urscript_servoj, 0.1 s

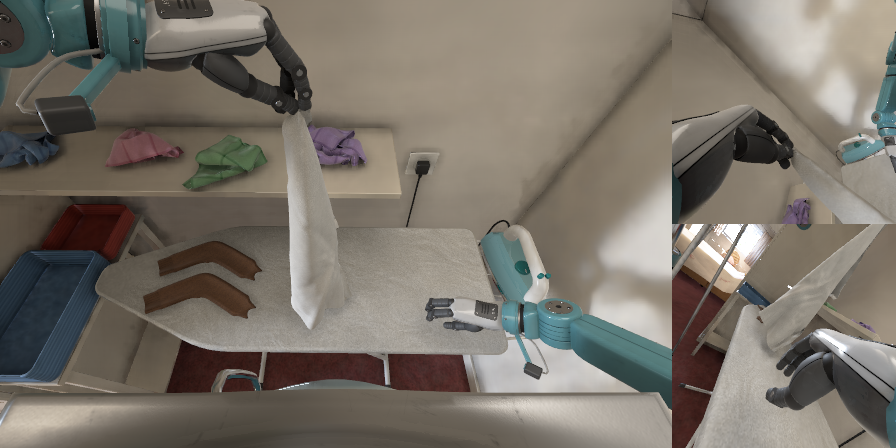R joints 6 52 -51 78 142 -37 -118, 303 -237 981, 14 36 -92, 34 85 39, 31, tips 15 24 125, 21 70 126, 4 70 125. L joints 63 45 -40 127 84 -60 7, 381 53 1471, 19 -44 -88, -34 81 -48, 0, tips 15 -52 123, 21 -63 126, 5 -39 120. Torso joints 615. Base. Head 0 54. Camera 85 0 1662, 58 0 -81, 0 -100 0
servoj([0.1117, 0.9029, -0.8828, 1.3653, 2.4703, -0.6497, -2.0674]) # right
rq_move(173) # right
set_thumb([0.015, 0.024, 0.125]) # right
set_index([0.021, 0.070, 0.126]) # right
set_middle([0.004, 0.070, 0.125]) # right
servoj([1.0916, 0.7820, -0.6931, 2.2216, 1.4600, -1.0409, 0.1224]) # left
rq_move(255) # left
set_thumb([0.015, -0.052, 0.123]) # left
set_index([0.021, -0.063, 0.126]) # left
set_middle([0.005, -0.039, 0.120]) # left
set_torso([0.615])
set_base([0.000, 0.000, 0.0000])
set_head([-0.0010, 0.9498])

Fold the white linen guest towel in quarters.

servoj([0.1178, 0.8386, -0.8748, 1.2596, 2.4663, -0.6918, -2.1147]) # right
set_thumb([0.015, 0.023, 0.125]) # right
servoj([1.0679, 0.7819, -0.6909, 2.2250, 1.4485, -1.0346, 0.1128]) # left
set_thumb([0.019, -0.077, 0.110]) # left
set_index([0.020, -0.040, 0.117]) # left
set_middle([0.005, -0.037, 0.119]) # left
set_torso([0.636])
